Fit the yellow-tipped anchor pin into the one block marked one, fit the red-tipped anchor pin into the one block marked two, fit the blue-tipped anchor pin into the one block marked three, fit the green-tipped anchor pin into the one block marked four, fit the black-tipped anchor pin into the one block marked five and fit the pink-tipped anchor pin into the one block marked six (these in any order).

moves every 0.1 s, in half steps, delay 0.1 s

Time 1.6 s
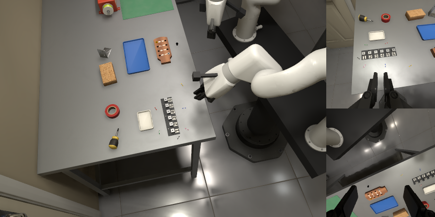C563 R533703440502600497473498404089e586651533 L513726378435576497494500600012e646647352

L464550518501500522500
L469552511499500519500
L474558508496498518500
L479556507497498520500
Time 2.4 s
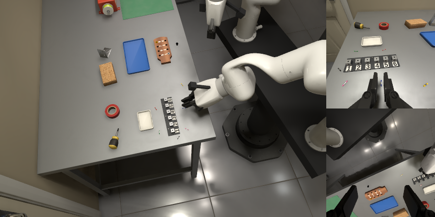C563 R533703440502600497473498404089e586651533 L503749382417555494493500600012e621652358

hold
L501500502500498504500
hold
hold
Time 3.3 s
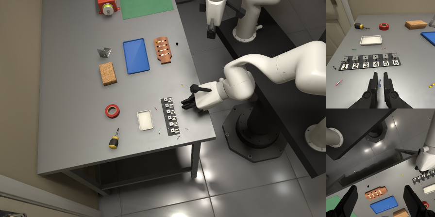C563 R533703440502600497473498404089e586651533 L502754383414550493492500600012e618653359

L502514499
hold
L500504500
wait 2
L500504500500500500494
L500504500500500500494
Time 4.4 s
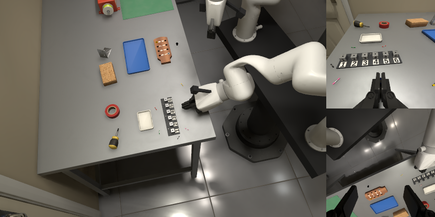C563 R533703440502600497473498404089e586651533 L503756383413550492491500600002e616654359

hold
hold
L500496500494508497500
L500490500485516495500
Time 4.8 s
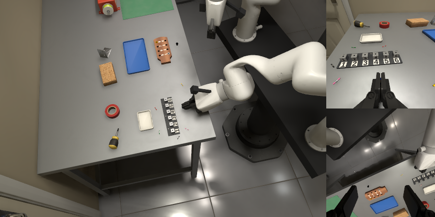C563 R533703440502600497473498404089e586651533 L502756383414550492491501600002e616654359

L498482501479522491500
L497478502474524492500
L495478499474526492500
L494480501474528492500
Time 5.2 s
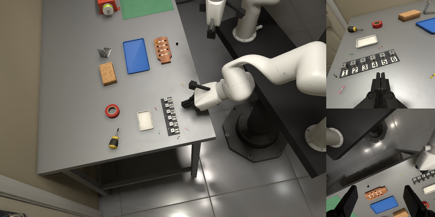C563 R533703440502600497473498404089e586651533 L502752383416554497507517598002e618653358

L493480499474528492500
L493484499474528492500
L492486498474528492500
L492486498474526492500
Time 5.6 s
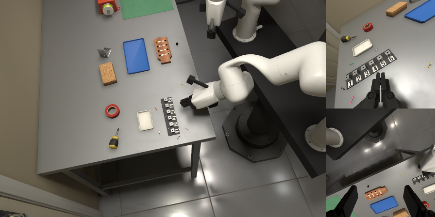C563 R533703440502600497473498404089e586651533 L501748383419559504528533590002e618653358

L494488497473526490500
L492490498473526490500
L489490497474526492500
L490494494474528492500
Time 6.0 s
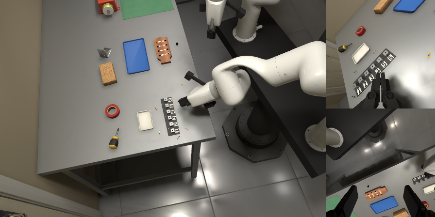C563 R533703440502600497473498404089e586651533 L499746382424565506546547576002e617654359

L489490497474528492500
L490492494473528490500
L489490497474528492500
L489492493473526493500
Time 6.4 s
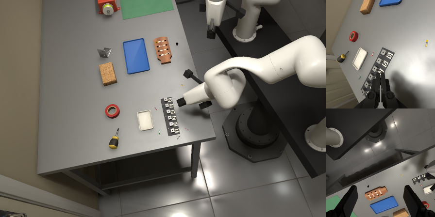C563 R533703440502600498473498404089e586651533 L497744382430571509563555555002e614656366

L490500490472526491500
L489498493472526491500e472524523
L490500490473526490500e470524517
L489500488474526492500
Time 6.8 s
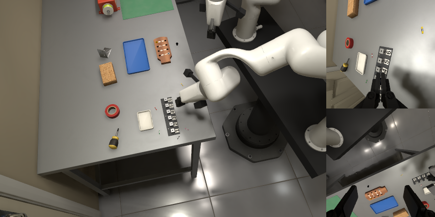C563 R533703440502600497473498404089e586651533 L496743381435576508573559534002e609661374

L489502488472526491500
L491502492472526491500
L492502493474526492500
L490502490474526492500
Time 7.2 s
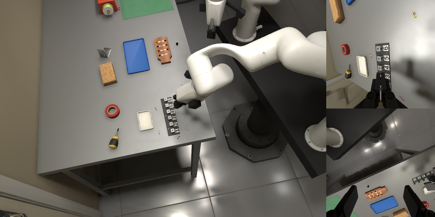C563 R533703440502600497473498404089e586651533 L494743379442581504582558504002e603666377

L490504490474526492500
L492504493472528491500
L492504491472526491500
L491504492474526492500
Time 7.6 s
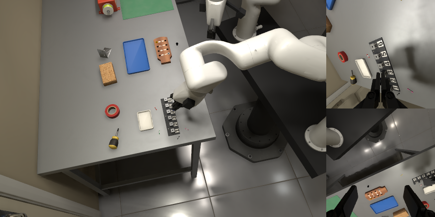C563 R533703440502600497473498404089e586651533 L492744377448585499583551478002e598672379

L493506492474526492500
L495506491474528492500
L494506494473528493500
L493506492473526493500
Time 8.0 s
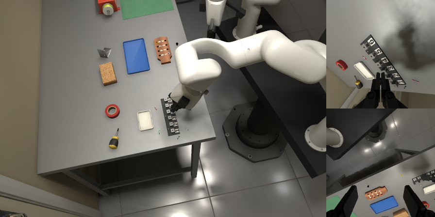C563 R533703440502600497473498404089e586651533 L490745375452588493579540453002e593677379

L496508493473526490500
L496508493473526490500
L496508493473528493500
L497510495473528493500
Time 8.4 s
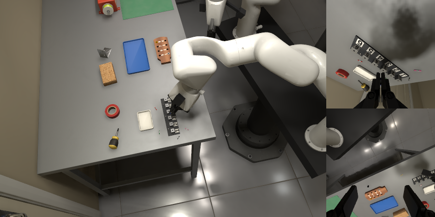C563 R533703440502600497473498404089e586651533 L489746374456588485570524433002e589683380

L498508497473526493500
L500510496474526492500
L500508496477522492500e496520516
L501504497483518494500e498518517
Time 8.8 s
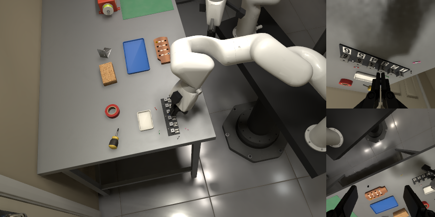C563 R533703440502600497473498404089e586651533 L489748372457587477557506418002e587687382

L502504503491510496500e500510512
hold
hold
hold
hold
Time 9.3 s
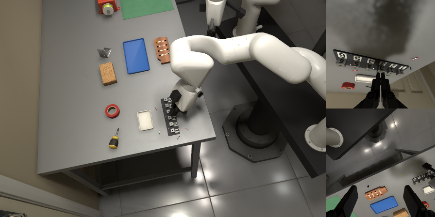C563 R533703440502600497473498404089e586651533 L489749372458587474552500414002e587690384

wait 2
L497508499
L497516499502500499500
L497520499
L500514500
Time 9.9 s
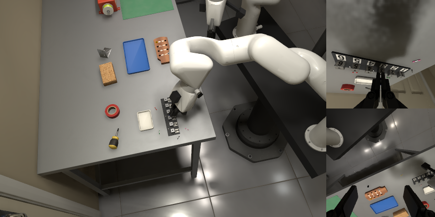C563 R533703440502600497473498404089e586651533 L489751372458587475552500415002e587690383

L500510500
L500510500
hold
hold
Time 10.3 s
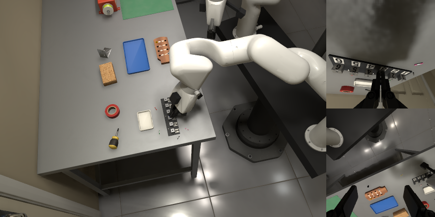C563 R533703440502600497473498404089e586651533 L489752372458587475552501414002e586691384

L502500499
L502498499
hold
L501498502
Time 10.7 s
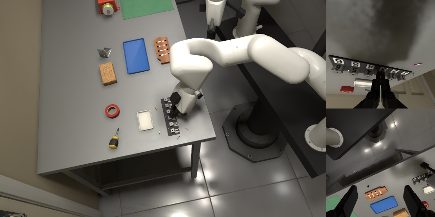C563 R533703440502600497473498404089e586651533 L489752372458587475552500414002e587690384

L501502502
L501504502
hold
L500504500
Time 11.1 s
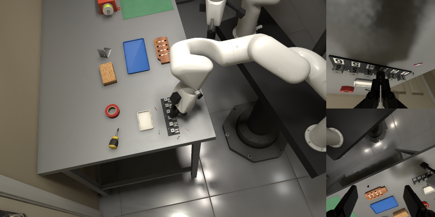C563 R533703440502600497473498404089e586651533 L489752372458587475552500414002e587690384

L500504500499500498500
hold
hold
L500500500
hold
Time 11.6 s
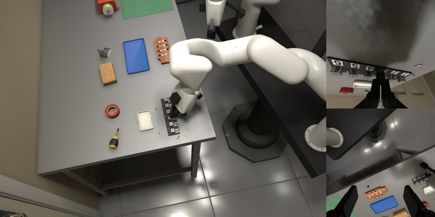C563 R533703440502600497473498404089e586651533 L489753372458587474552500414002e586691384

L500504500
hold
hold
hold
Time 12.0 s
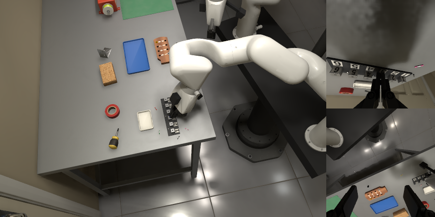C563 R533703440502600497473498404089e586651533 L489754372458587474552500415002e586691384

L500500500500500500510
L500498500500500500507
hold
hold
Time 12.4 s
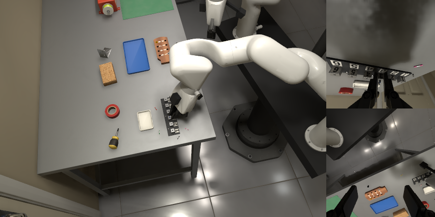C563 R533703440502600497473498404089e586651533 L489753372458587474552500415013e586691384

hold
L499500498
hold
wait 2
R489514493498506492460 L504472495
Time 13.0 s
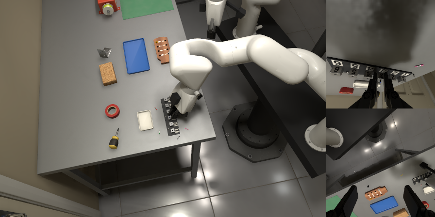C563 R533703440502600497473498404089e586651533 L489753372458587474552500414013e586691384

R477528481495514482460 L512442489502500499500
R466544473492520474460 L529418474502500499500
R462546466490522474460 L549428461502500496500
R457550465489524472460 L564436450502500496500
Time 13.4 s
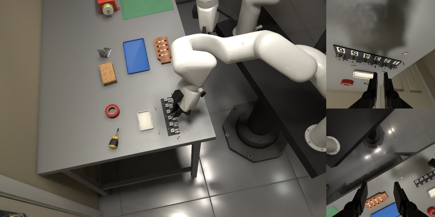C563 R528709436514599493463499407044e584650527 L493742369459588475552500414013e589686383

R453548462486524471478 L571444439
R453550462484524472500 L576458436501500497500e566430495
R451550463482524473500 L579466437501500497500e568438494
R453550462481524474500 L581470433e566446490
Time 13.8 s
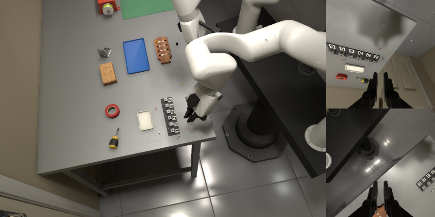C563 R519719429531593481448500415013e580647512 L508731357460588476551500414013e602669382

R451550463481524474500 L583474432502500496500e565452484
R453552467479524475500 L584476434e561460486
R456552467478524478500 L581478433500498496500e557468491
R459552473478526478500 L580476438500498496500e552474494
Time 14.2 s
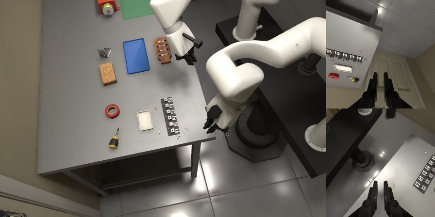C563 R510730421542583464435500424013e575649494 L525726343461589478551501414013e616659379

R460556474478526478500 L581474433e549478493
R467556478476524479500 L582472430501500497500e547480489
R471556482473524481500 L577472438502500496500
R477558488473524481500 L566472446
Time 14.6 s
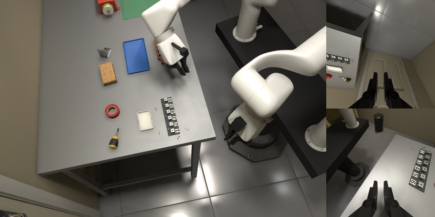C563 R502740416546570445423500436013e568654481 L541721330463590478551500414013e627654377

R483560491473524481500 L551474457
R490552494476520486500 L527484478
R495540499480518489500 L509492492
R498524501
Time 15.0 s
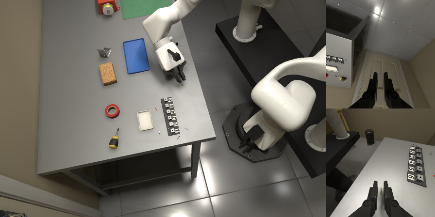C563 R499751414544554428414500448013e560660475 L550717322463591479552501414013e633651374

hold
hold
hold
hold
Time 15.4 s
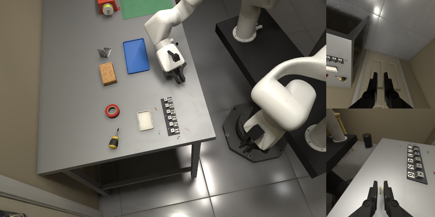C563 R499754414542550425413500451013e558661475 L550717322464591478552500415013e633651375

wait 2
R500506500
R500514500500498500500
R502516499
hold
R500502500
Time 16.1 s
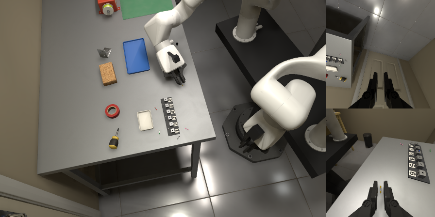C563 R499756414543550425413500450013e557662474 L550717322464591478552500415013e633651375

hold
hold
R500502500500500500494
R500502500500500500494
R500502500500500500494
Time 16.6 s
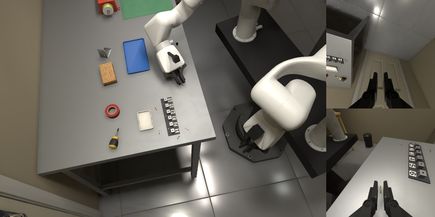C563 R499756414543550425413500450007e557662474 L550717322464591478552500415013e633651375

hold
hold
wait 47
R501492497505496509500
R503482494508490518500
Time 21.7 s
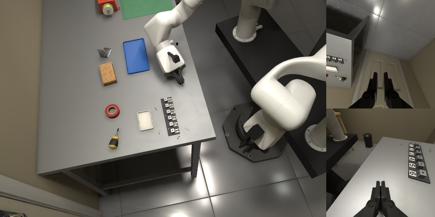C563 R499756414543550425413500450002e557662474 L550717322464591478552500415013e633651375

R503470485512484525500
R500470479514482529500
R498468469516480532500
R498472464516480532500
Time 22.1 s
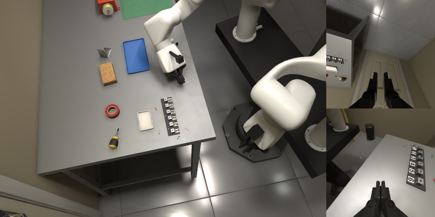C563 R499751412541562433419491442002e563658476 L550717322464591478552500415013e633651375

R498474455516480532500e529494490
R498480453516480532500
R495482447516480532500
R494484446516480532500
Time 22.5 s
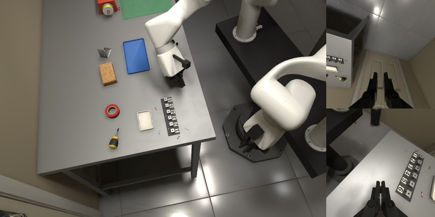C563 R499746404534577446431481430002e568657475 L550717322464591478552500415013e633651375

R494488441516480532500
R496490436516480532500
R493494435516480532500
R491494436516482532500
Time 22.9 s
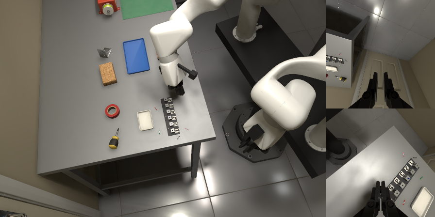C563 R497743392522589459447476419002e571659470 L550717322464591478552500415013e633651375

R492498438515482531500e516528456
R492498438515482531500
R492500438516480532500
R491502440516480532500
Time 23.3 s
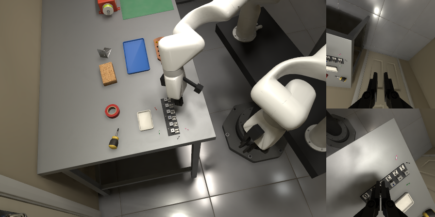C563 R496743379506596471465475410002e574664461 L550717322464591478552500415013e633651375

R492506442516482532500
R493508444515482531500
R495508450513480532500
R491508457514480533500
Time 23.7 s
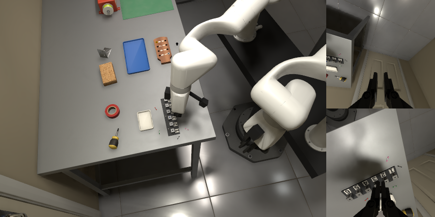C563 R494744367488598482482480404002e576671453 L550717322464591478552500415013e633651375

R494510462516480532500
R496512465515482531500e529534470
R495514475514482533500
R498514480513480532500
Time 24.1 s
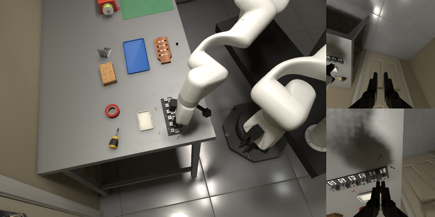C563 R493745359469594489500489401002e580678447 L550717322464591478552500415013e633651375

R499512489513484527500
R496510498510488522500
R502506499505492513500
hold
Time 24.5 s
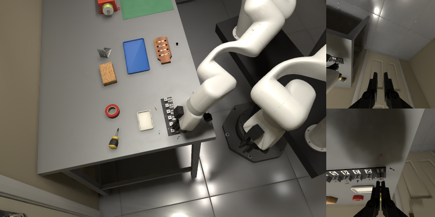C563 R492748356452588493513499401002e586682444 L550717322464591478552500415013e633651375

hold
hold
hold
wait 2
R499510498499500503500
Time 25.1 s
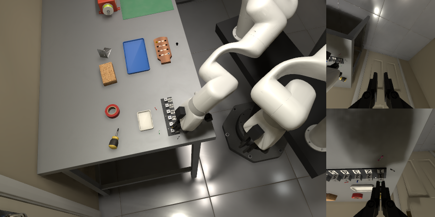C563 R493748356451587493514500401002e587682444 L550717322464591478552500415013e633651375

R499520498500500504500
R502524499500500504500
R502514499
R500508500
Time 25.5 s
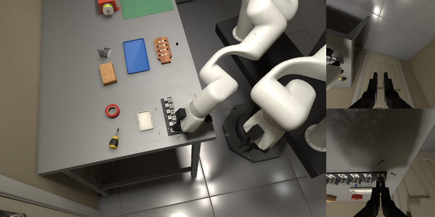C563 R493752356449586493514500401002e588683443 L550717322464591478552500415013e633651375

R498512501
R498508501
hold
hold
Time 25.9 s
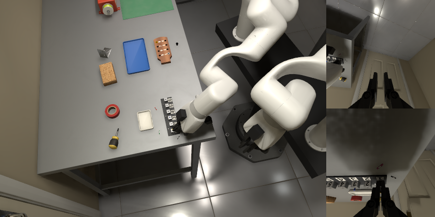C563 R493753356448585492514500401002e588684443 L550717322464591478552500415013e633651375

hold
R500502500
R500504500
R500506500
R500508500
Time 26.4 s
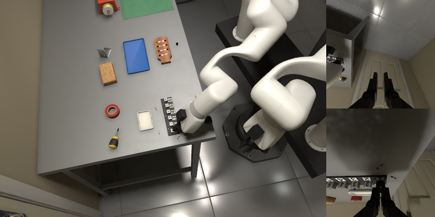C563 R493754356448585492514500401002e588684443 L550717322464591478552500415013e633651375

hold
hold
R500500500500500500507
hold
